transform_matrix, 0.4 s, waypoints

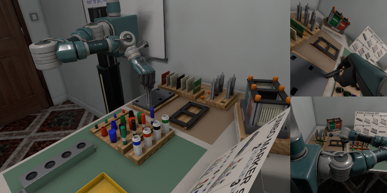R 431 -176 126, 1 -3 -100, 100 -5 1, 3, tips 16 34 124, 16 60 125, 7 44 64, -10 43 56, -22 42 52. Base. Camera 978 -740 490, -63 62 -46, 73 68 -8
matrix: 0.047 0.999 0.009 0.431 0.998 -0.047 -0.029 -0.176 -0.029 0.010 -1.000 0.126; gripper: 0.003; thumb: 0.016 0.034 0.124; index: 0.016 0.060 0.125; middle: 0.007 0.044 0.064; ring: -0.010 0.043 0.056; little: -0.022 0.042 0.052
base: 0.000 0.000 0.000

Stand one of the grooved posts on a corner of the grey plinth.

matrix: 0.016 1.000 0.009 0.431 0.999 -0.015 -0.028 -0.178 -0.028 0.010 -1.000 0.116; gripper: 0.000; thumb: 0.017 0.041 0.122; index: 0.017 0.054 0.124; little: -0.021 0.041 0.052
